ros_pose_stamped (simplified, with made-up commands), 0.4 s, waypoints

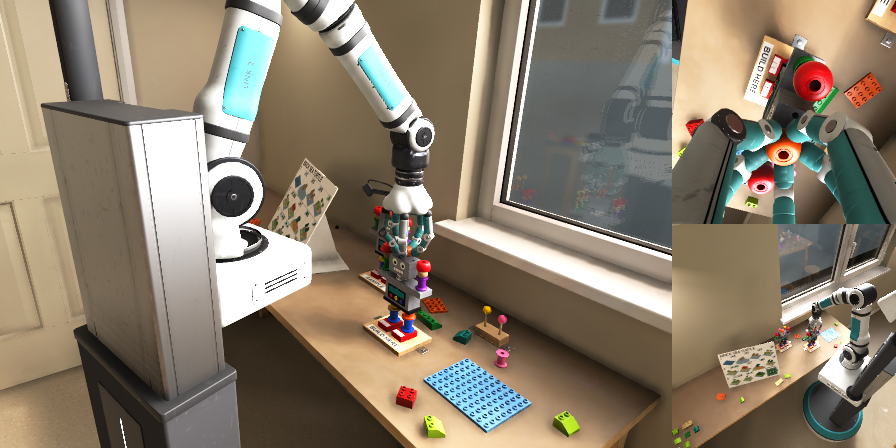R 431 -134 223, 1 0 -100, 69 -72 1, 24, tips 0 -17 145, 16 -5 145, 11 16 145, -13 18 146, -20 -6 146. Base. Camera -359 -613 619, 71 61 -35, 66 -75 1
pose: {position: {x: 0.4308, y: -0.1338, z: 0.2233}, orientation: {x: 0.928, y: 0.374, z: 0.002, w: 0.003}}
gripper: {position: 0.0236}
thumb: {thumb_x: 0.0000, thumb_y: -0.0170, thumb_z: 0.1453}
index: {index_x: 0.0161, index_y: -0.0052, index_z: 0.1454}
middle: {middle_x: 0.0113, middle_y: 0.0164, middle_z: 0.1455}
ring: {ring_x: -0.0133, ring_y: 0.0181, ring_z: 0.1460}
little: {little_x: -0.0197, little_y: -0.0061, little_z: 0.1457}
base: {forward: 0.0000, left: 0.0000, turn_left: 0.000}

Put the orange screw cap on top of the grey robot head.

pose: {position: {x: 0.4338, y: -0.1339, z: 0.2226}, orientation: {x: 1.000, y: -0.030, z: 0.002, w: 0.002}}
gripper: {position: 0.0094}
thumb: {thumb_x: 0.0000, thumb_y: 0.0061, thumb_z: 0.1292}
index: {index_x: -0.0135, index_y: 0.0046, index_z: 0.1235}
middle: {middle_x: -0.0097, middle_y: -0.0116, middle_z: 0.1195}
ring: {ring_x: 0.0058, ring_y: -0.0128, ring_z: 0.1200}
little: {little_x: 0.0117, little_y: 0.0057, little_z: 0.1216}
base: {forward: 0.0002, left: 0.0005, turn_left: 0.000}
